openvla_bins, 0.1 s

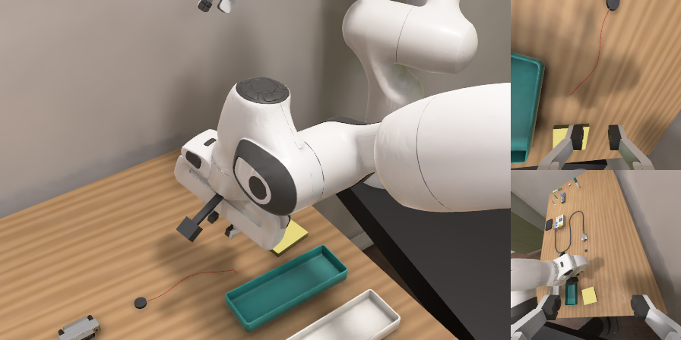R -64 -266 908, -51 86 1, -42 -25 87, 80. L -54 86 922, -22 67 71, -77 -57 30, 28. Camera 756, 0 -76 -64

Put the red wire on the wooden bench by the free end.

128 128 128 128 128 128 255 128 121 123 134 119 138 217
